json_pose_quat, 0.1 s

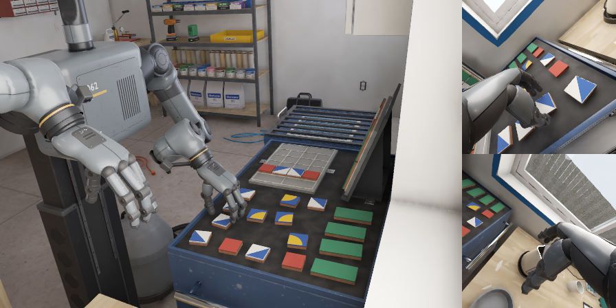R 418 -333 271, 0 0 -100, 100 0 0, 96, tips 17 -13 122, 29 106 123, 6 107 125, -18 107 121. L 403 15 31, 1 1 -100, -100 9 -1, 54, tips 16 -11 124, 27 -82 125, 6 -82 125, -13 -40 67. Base. Camera 844 -728 597, -43 80 -42, 89 45 -7
{"right": {"position": [0.418, -0.333, 0.271], "rotation": [0.002, -0.706, -0.708, 0.002], "gripper": 0.096, "thumb": [0.017, -0.013, 0.122], "index": [0.029, 0.106, 0.123], "middle": [0.006, 0.107, 0.125], "ring": [-0.018, 0.107, 0.121]}, "left": {"position": [0.403, 0.015, 0.031], "rotation": [0.007, -0.674, 0.739, -0.003], "gripper": 0.054, "thumb": [0.016, -0.011, 0.124], "index": [0.027, -0.082, 0.125], "middle": [0.006, -0.082, 0.125], "ring": [-0.013, -0.040, 0.067]}, "base": [0.000, 0.000, 0.000]}

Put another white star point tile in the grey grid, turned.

{"right": {"position": [0.418, -0.332, 0.272]}, "left": {"position": [0.402, 0.015, 0.020], "rotation": [0.008, -0.674, 0.738, -0.004], "index": [0.026, -0.082, 0.125], "ring": [-0.013, -0.040, 0.066]}}
